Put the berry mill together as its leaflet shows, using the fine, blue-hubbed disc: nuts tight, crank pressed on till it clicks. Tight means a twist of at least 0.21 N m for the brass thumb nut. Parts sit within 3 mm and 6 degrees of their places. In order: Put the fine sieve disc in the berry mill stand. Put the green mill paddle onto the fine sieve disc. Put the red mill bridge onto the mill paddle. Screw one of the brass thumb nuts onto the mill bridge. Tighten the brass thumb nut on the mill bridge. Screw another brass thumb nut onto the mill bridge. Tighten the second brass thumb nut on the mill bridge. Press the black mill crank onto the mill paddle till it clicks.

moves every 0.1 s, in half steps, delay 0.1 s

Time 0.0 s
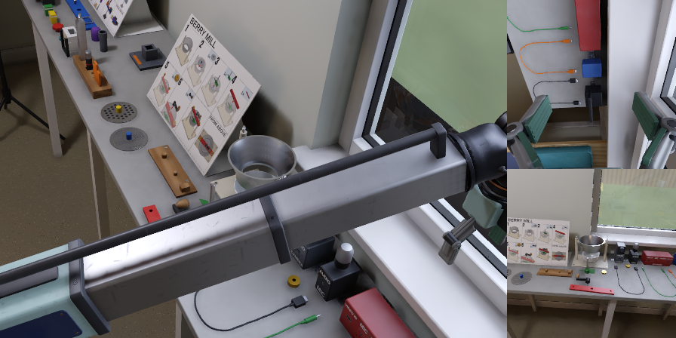C542 R602673405500600500589500545096e579624399

hold
R493500507
R483502519500500500464
R459506544
R433514569500502500500
R411524593500504500500
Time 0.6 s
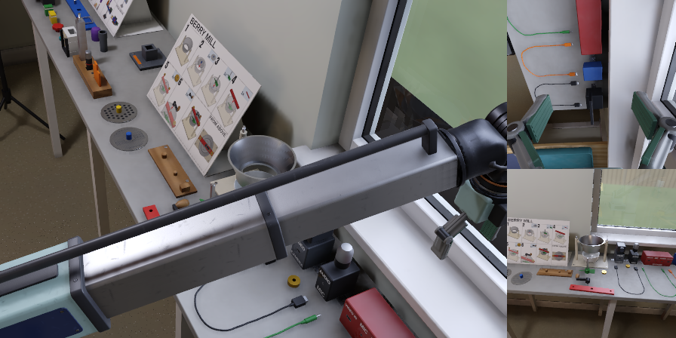C542 R597674411500600500589500545078e574625404

R394530612500508500500
R385536622500510500500
R382538624500514500500
R380540627500516500500
R380540627500516500500
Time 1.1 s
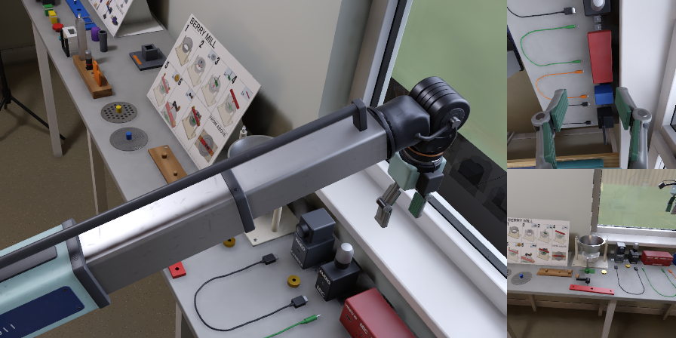C542 R575681435500600500593500538060e553632425

R380540627500516502500
R380542625502516502500
R382544624502518502500
R382544624502518500500
R380544627500518500500
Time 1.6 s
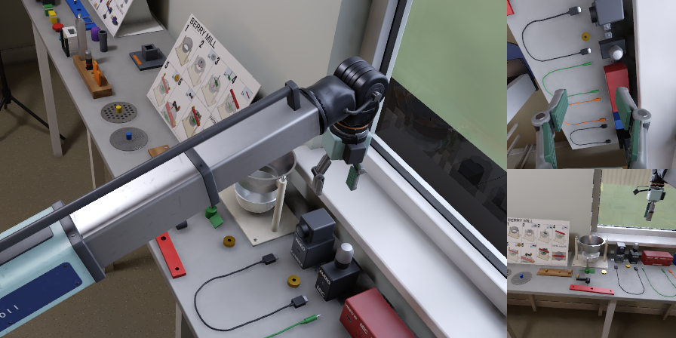C542 R550690460500600500596500526060e530639447

R380544625500518500500
R380546625500518500500
R382548624500518502500
R382548624502516502500
R382548624502516502500
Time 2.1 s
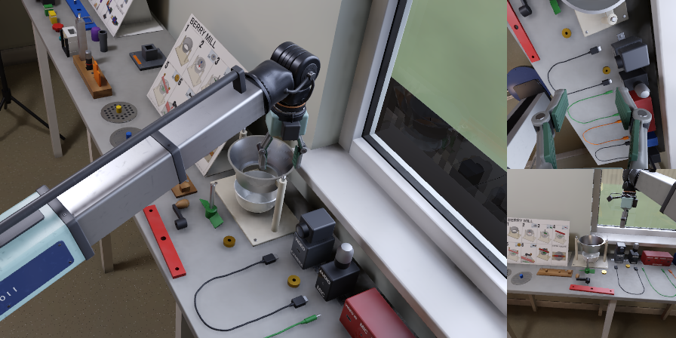C542 R526699486500600499599500514060e509648469

R382548624502518500500
R382550624500518500500
R382550624500518500500
R382552624500518500500
R382552624500518502500
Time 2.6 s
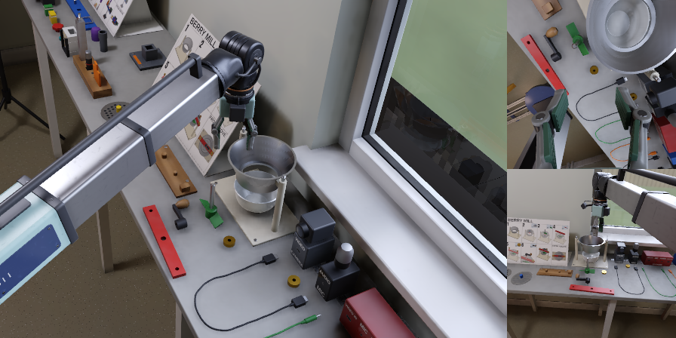C542 R502709511500600499600500502060e488657491

R382552624502516502500
R384554624502516502500
R383558622502516500500
R383558622500518500500
R383560622500518500500
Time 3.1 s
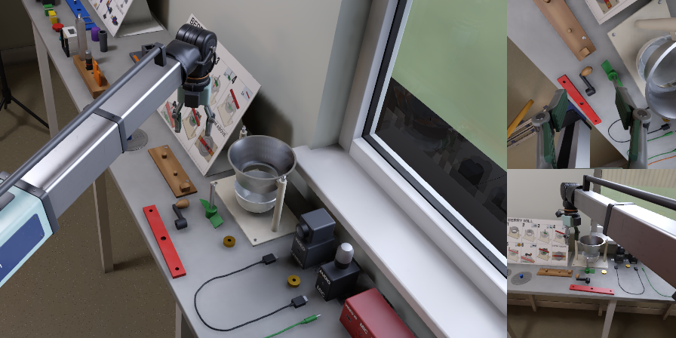C542 R479721536500600500599500490060e467666514

R385562622500518502500
R385564622502518502500
R385568620502516500500
R387570617502516500500
R389576617500514500500
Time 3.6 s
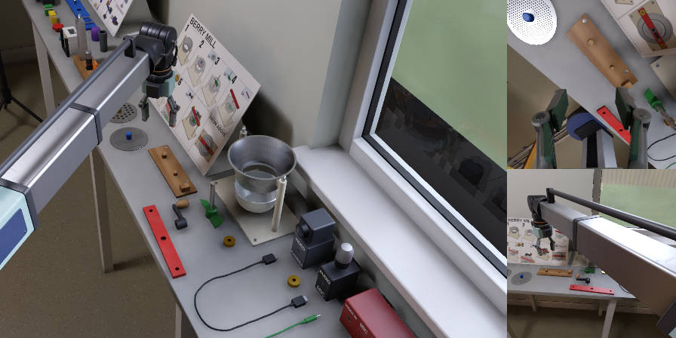C542 R455734561500600500597499477060e447678537

R392582614500514502500
R401588605
R414590590500506500500
R436582566502504500500
R459568542
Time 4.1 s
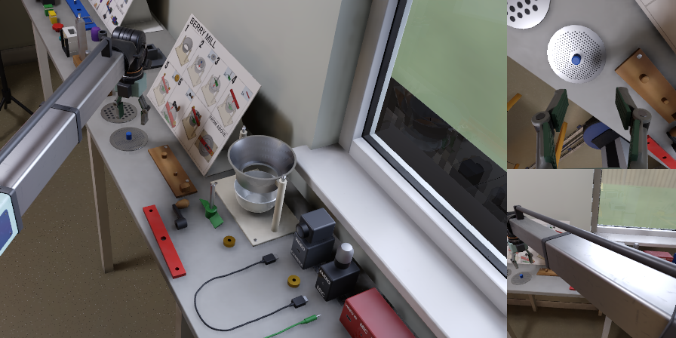C542 R436751581500600499596500471060e431693557

R479546520
hold
hold
hold
hold
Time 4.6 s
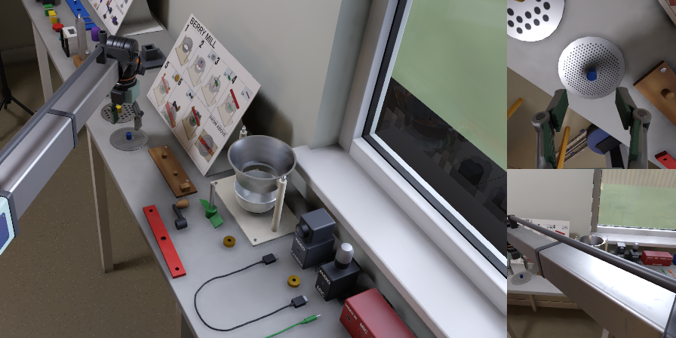C542 R434757583500600500595500470060e429698559

R503514508500500500480
R505530515
R505550515
R504560511
R503554504
R502542502
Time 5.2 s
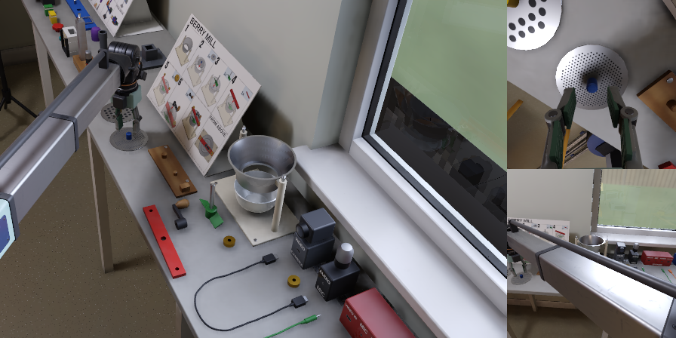C542 R434765586500600500595500470040e429706561

R500526500
hold
hold
hold
hold
R500500500500500500460
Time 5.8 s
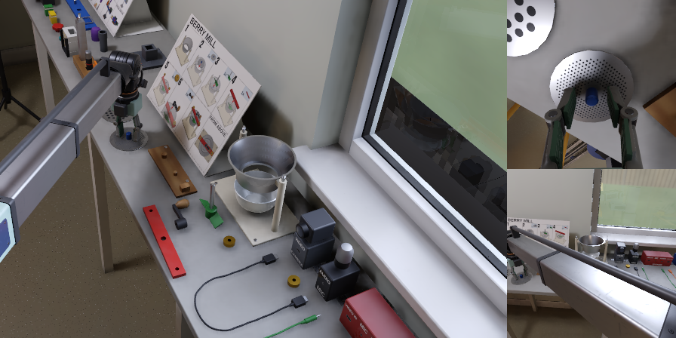C542 R434769586500600500595500470040e429709561

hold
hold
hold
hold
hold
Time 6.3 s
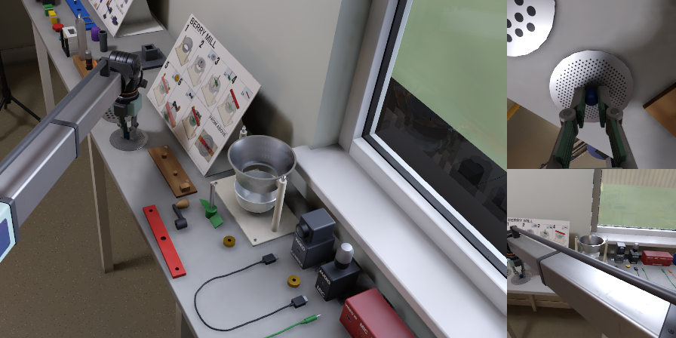C542 R434769586500600500595500470015e429709561

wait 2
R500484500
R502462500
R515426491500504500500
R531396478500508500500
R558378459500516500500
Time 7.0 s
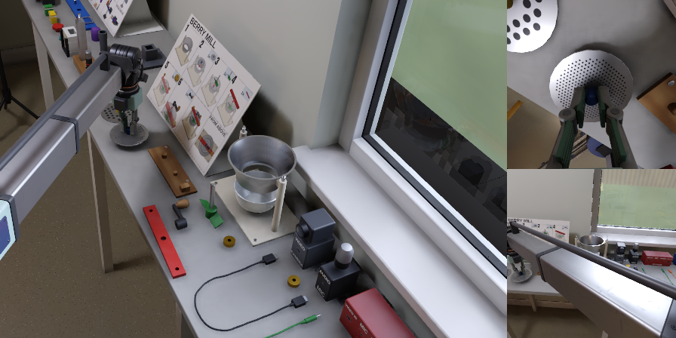C542 R436759585500600500595500469017e431701560

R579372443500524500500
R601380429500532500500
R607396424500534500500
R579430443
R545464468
